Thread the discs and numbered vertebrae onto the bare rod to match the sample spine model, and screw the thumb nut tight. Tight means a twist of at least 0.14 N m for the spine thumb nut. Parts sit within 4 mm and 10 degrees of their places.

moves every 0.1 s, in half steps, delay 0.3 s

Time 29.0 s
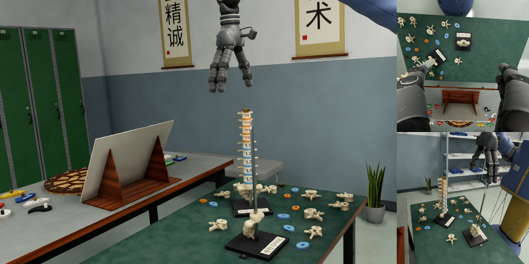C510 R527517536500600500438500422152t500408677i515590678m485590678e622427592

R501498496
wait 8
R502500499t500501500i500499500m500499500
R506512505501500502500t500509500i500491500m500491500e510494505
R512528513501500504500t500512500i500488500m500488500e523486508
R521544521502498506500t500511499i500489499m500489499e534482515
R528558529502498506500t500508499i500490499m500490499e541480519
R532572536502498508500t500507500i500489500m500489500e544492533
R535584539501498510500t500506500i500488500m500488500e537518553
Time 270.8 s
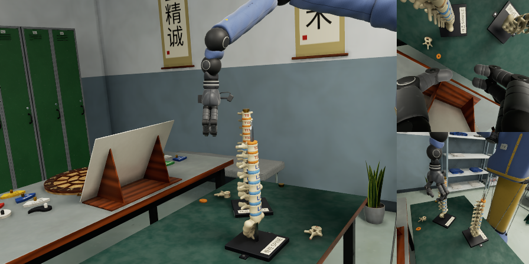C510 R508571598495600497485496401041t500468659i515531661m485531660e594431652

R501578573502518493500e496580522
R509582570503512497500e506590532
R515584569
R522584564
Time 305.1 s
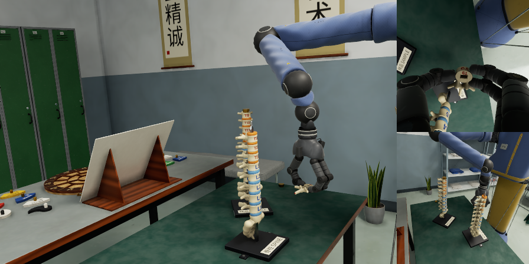C510 R585603541500600498549498413025t500475658i515522660m485523660e578473641

R474392491500538500500e517422507
R476394489500538500500e517424507
R476394489502538499500e516422499
R473394485502538499500e516424497
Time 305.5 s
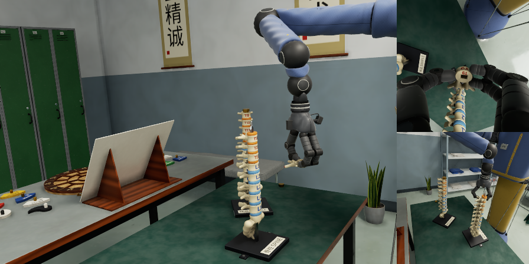C510 R579581540499600498523498403025t500475658i515522660m485523660e579455642

R469396482501538498500e517428495
R462396478502538499500e514432491
R455402476502536499500e511436482
R444412473500534500500
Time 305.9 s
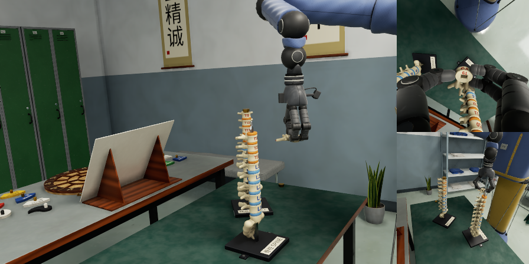C510 R574560538499600499496499400025t500475658i515522660m485523660e583438640

R433424472500534500500e506438467
R417446469502532499500e506412446
R407468470502530501500e502414432
R413494475501526502500e490462449
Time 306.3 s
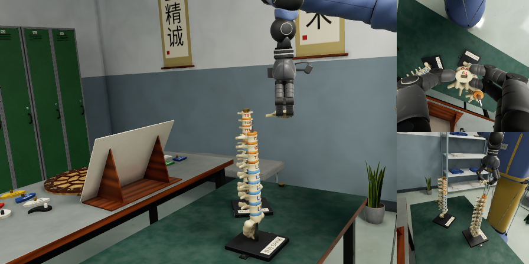C510 R563540534499600499470499405025t500475658i515522660m485523660e584425635

R428512482501522502500
R451524492499514502500
R471526494499510502500
R491520497
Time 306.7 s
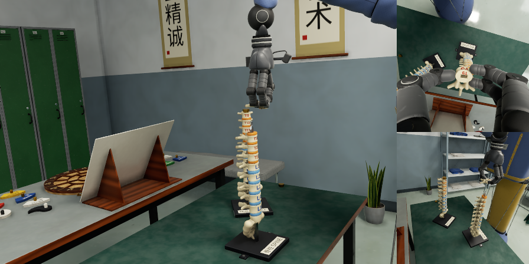C510 R545536528500600501451501413025t500475658i515522660m485523660e582414623

R499512496501502502500
R503504495
hold
hold
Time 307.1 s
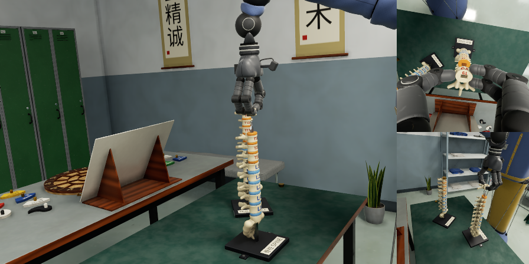C510 R540540528499600501445500416025t500475658i515522660m485523660e580418622

hold
R499506498496498501500
R499512496494498502500
R499514498496498501500
